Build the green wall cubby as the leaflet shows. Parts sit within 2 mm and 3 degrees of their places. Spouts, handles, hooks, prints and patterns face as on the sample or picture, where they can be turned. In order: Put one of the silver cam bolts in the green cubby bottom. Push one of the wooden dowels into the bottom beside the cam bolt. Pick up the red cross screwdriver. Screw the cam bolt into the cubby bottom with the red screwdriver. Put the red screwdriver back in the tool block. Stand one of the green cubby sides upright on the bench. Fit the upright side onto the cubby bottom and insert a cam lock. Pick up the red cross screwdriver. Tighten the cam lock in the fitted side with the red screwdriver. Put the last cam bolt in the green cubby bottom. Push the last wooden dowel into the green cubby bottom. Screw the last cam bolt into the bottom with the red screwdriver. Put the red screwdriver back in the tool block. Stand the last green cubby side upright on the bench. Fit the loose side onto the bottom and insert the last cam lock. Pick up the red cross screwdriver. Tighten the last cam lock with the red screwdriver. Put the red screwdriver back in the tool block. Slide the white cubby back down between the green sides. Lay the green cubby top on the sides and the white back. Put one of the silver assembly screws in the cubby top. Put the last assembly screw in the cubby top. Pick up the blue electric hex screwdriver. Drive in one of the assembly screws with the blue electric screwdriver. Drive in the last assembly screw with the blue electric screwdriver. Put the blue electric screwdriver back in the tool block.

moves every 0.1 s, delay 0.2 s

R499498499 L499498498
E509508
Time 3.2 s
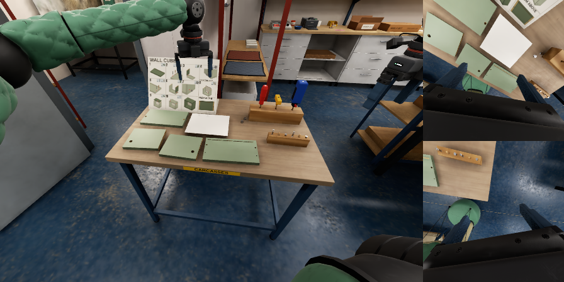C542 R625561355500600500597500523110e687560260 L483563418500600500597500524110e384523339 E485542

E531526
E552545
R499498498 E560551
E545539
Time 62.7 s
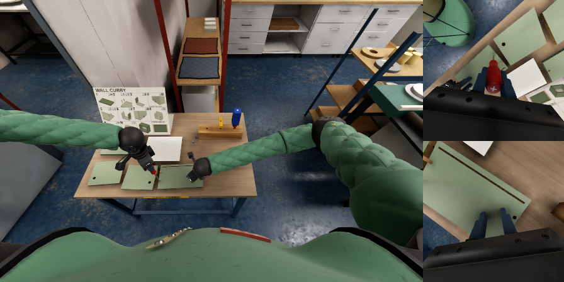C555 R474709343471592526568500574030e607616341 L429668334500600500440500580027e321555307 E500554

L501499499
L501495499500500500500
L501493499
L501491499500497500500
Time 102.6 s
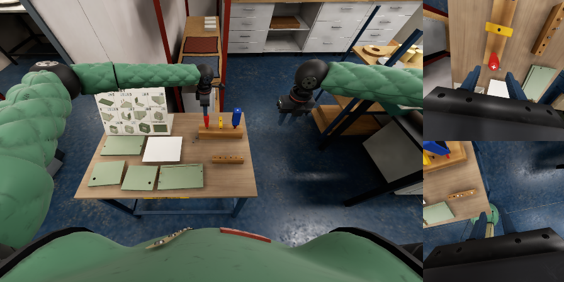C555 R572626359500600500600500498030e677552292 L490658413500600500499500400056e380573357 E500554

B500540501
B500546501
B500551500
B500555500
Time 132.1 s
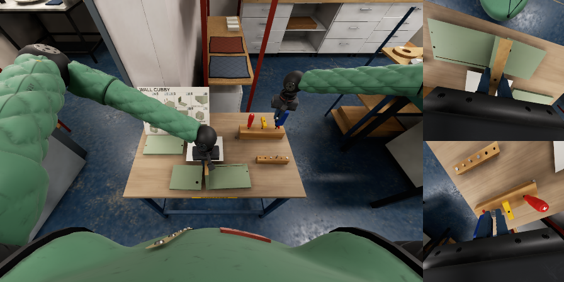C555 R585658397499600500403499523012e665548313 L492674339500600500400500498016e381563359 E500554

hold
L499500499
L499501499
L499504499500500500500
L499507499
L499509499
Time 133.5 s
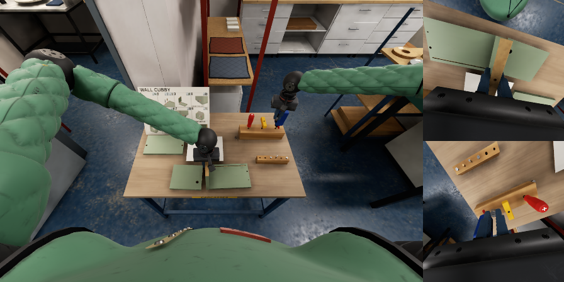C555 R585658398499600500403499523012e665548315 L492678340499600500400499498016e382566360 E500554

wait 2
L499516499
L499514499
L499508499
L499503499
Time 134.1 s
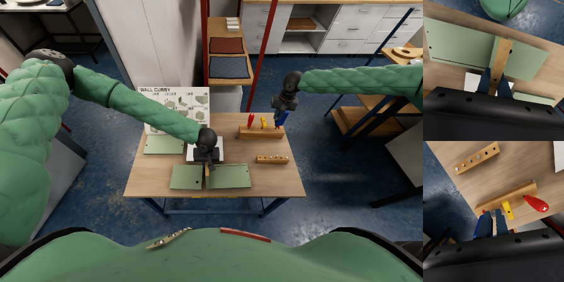C555 R585658398499600500403499523012e664548315 L492678340499600500400499498016e382566360 E500554

L500500498
L500499498
L500498498
hold
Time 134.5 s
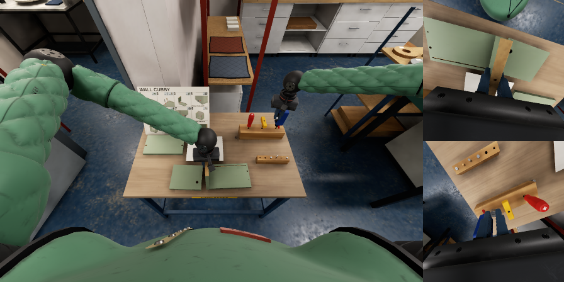C555 R585658397499600500403499523012e665548313 L492678339500600500400500498016e382566358 E500554

hold
L499498498
hold
L499497499
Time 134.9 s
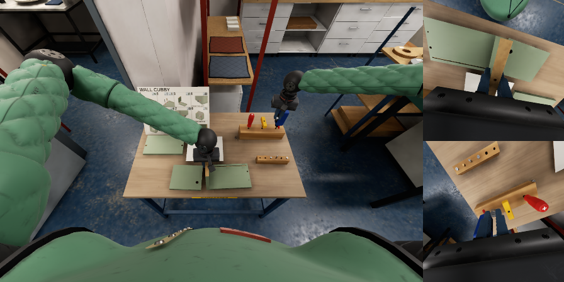C555 R585658397499600500403499523012e665548313 L492678339500600500400500497016e382566358 E500554

L502493499500500503500
L507487499500500506500
L516477500500500511500
L523469500499500516500e558477522
L531464501499500519500e572474522
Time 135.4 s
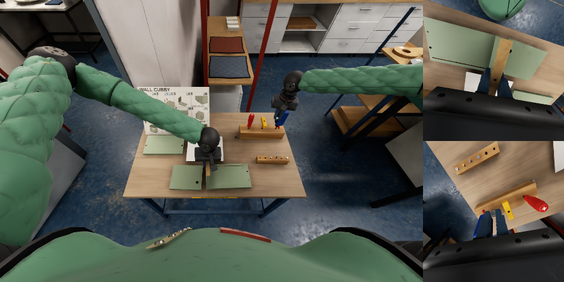C555 R585658397499600500403500523012e665548313 L494676339495600500400495497016e386564360 E500554

L536463500499500520500e576474519
L538466500499500520500
L538468500500500519500
L536467501499500518500
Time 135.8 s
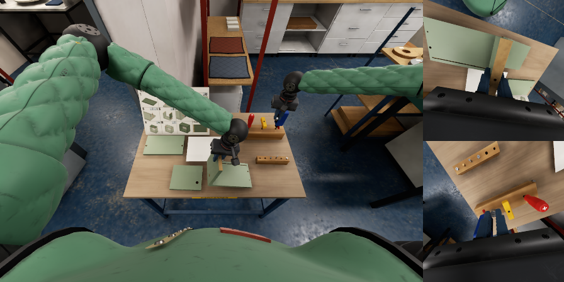C555 R585658397499600500403499523012e664548313 L508660339465594499407465497016e423550370 E500554

L532467500500500514500
L518462500500500506500e529482498
L506456500500501501500
L499457502501504500500
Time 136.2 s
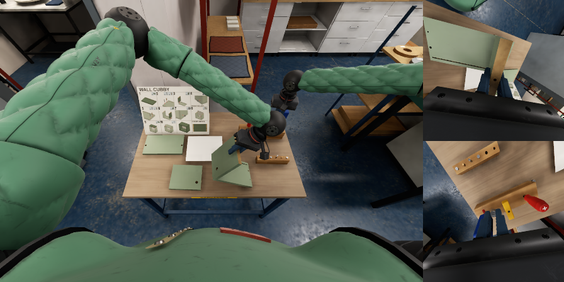C555 R584657396499600500403499523012e663547313 L522646339442582498418442498016e444543369 E500554

L498466505501508500500
L500476511500513500500
L502485516500517500500
L503491518500520501500e508487498
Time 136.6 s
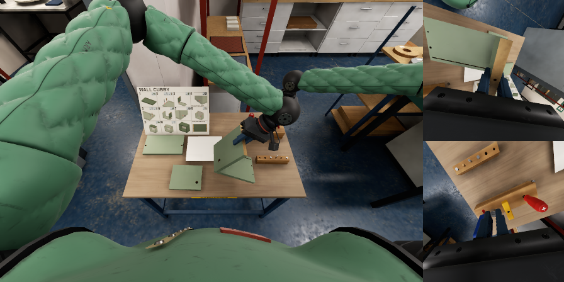C555 R584657397500600500403500523012e664548314 L523631342443582503418443505016e443533369 E500554

L504492517500520501500
L505493517500521500500
L506494517500522500500
L508494516500522500500
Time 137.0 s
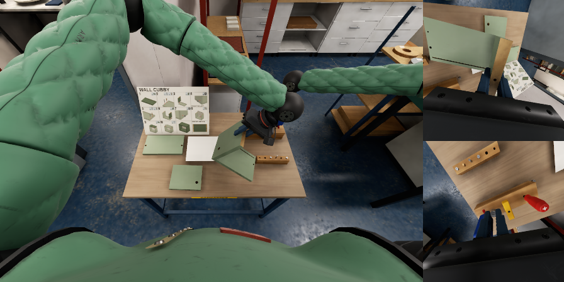C555 R584658396499600500403499523012e663548313 L524628350446582520424442529016e444527368 E500554

L510495516500522500500
L512495515501522500500e506491498
L513495514501522501500e507492498
L516496513500523501500e506492498
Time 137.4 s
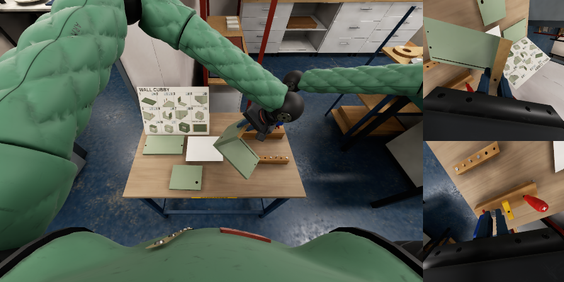C555 R584658396499600500403499523012e664548313 L529627358456582537437443553016e445522367 E500554

L516497511500523501500
L517496510500523500500
L518496509500524500500
L518496507500523500500
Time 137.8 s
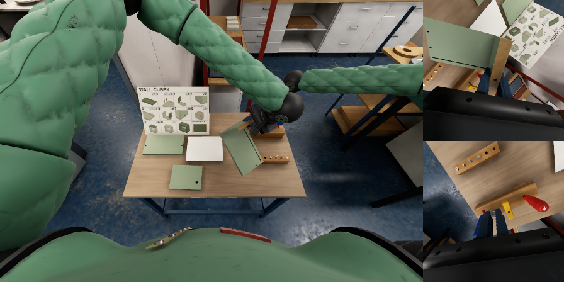C555 R584658396499600500403499523012e664548313 L535627363469582549456442569016e446519366 E500554

L519497505500523500500
L520497502500523500500
L520497500501523501500
L521497499501523501500
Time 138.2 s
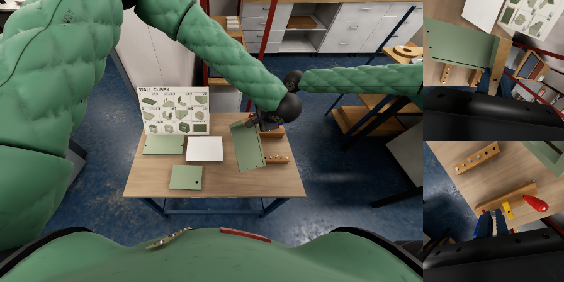C555 R584658396499600500403499523012e664548313 L545626367491582556487443581016e446516365 E500554

L519497498500522500500
L511497497500513500500
L502497498500504500500
hold
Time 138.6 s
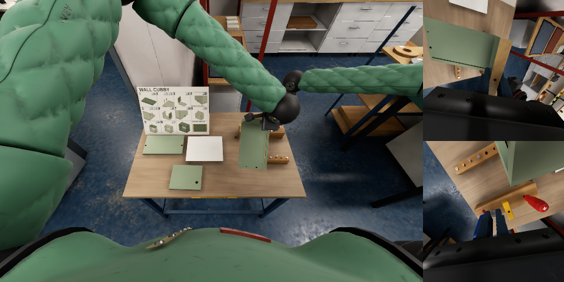C555 R584658396499600500403499523012e663548313 L553626367508582557512442581016e446514365 E500554

hold
L508498496501509500500
L517498493501519500500
L519498491500523500500
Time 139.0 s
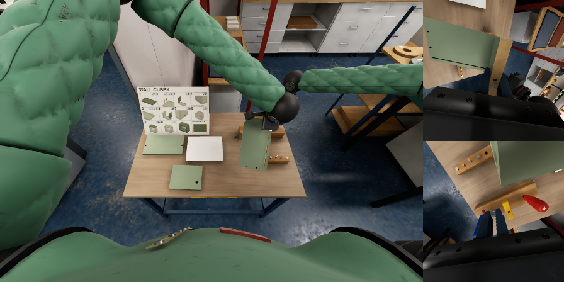C555 R584658396499600500403499523012e664548313 L554626367511582556516443580016e446514365 E500554

L518498490500523500500e502497499
L517498489501522500500e512482494
L516499487501522500500e523467488
L515499485501522500500e530460483
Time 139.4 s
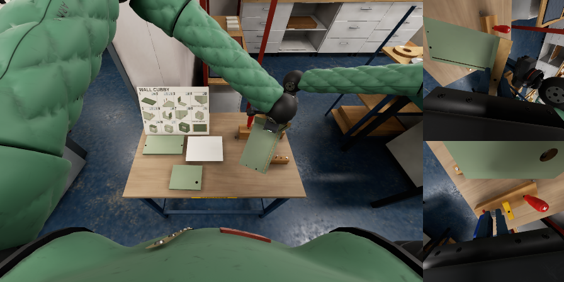C555 R584658396499600500403499523012e664548313 L562627364527582550539443572016e445512365 E500554

L513499484501522501500e534460480
L511500483501521501500e535465479
L510501484501520500500e534471480
L507503484500519500500e533477481
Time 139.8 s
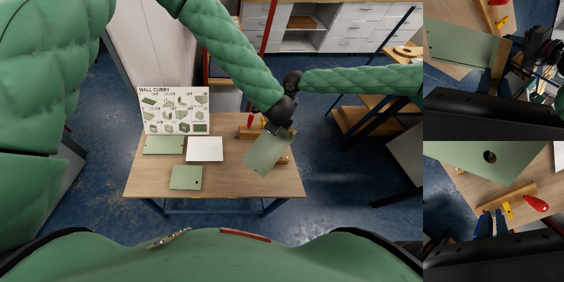C555 R584658396499600500403499523012e664548313 L570628357544582537563442552016e459493356 E500554

L505504484500518501500e532483483
L503509486501515501500e527495490
L503515489501511500500e521508498
L501523493501507500500
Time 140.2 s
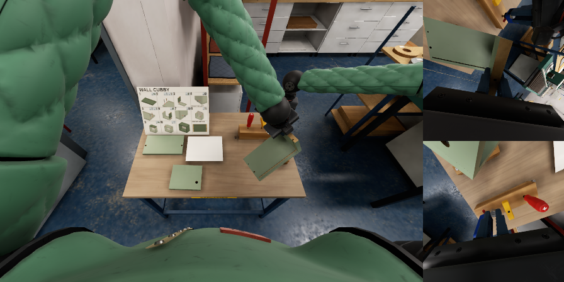C555 R584658397499600500403499523012e663548314 L574631352552582524574443535016e466486351 E500554

L498528497
L496529498500500499500
L493525496500499497500
L481511492502500492500
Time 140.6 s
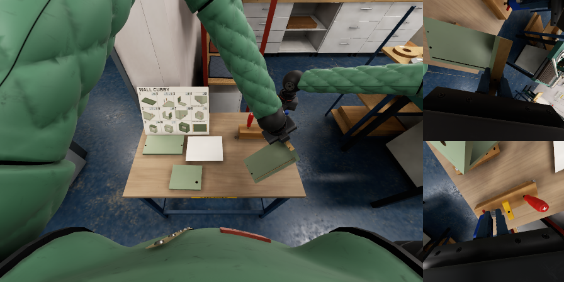C555 R584658397499600500403499523012e663548314 L574643349554582519578442525016e470497355 E500554

L469497488504500488500e435548528
L460492485505500485500
L459492484505500484500
L459494483505500484500
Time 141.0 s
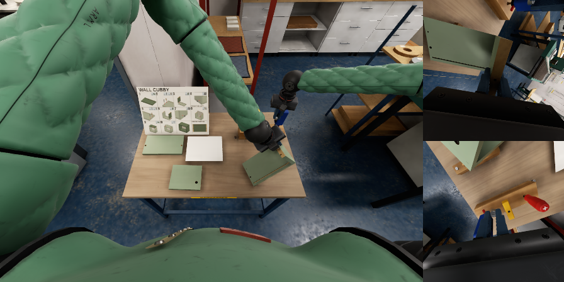C555 R583658396499600500403499523012e663548314 L565647346565572523569431523016e444518366 E500554

L459496483505500484500
L458499483505501483500
L456503483506501481500e406583477
L454506483507500481500e406584465
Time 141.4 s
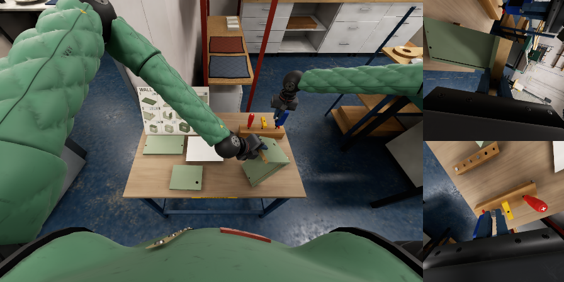C555 R585658396499600500403499523012e664548313 L549645340581551528549414516016e409547368 E500554

L454510483507499482500e416578455
L456513484506500483500e427568448
L458516484507500482500e437561445
L463518486506499484500e454547452
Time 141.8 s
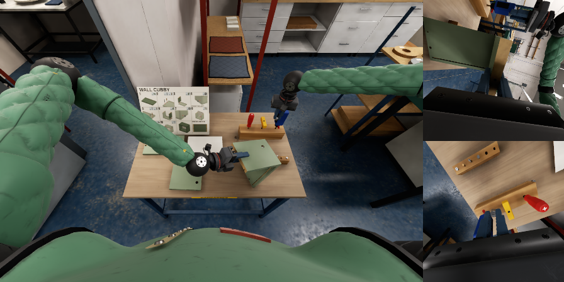C555 R585658396499600500403500523012e665548313 L531649333592523531521403507016e371582349 E500554

L476513491504499490500e476526471
L488507495502500496500
L495503498501500499500
hold
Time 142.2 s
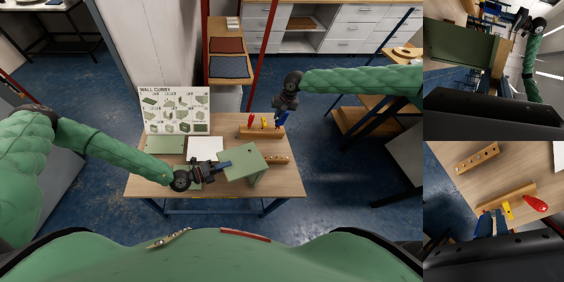C555 R586658397499600500403499523012e666548314 L518655329595501532501400501016e358596336 E500554

hold
hold
R494497494500506500500
R490496488500514500500
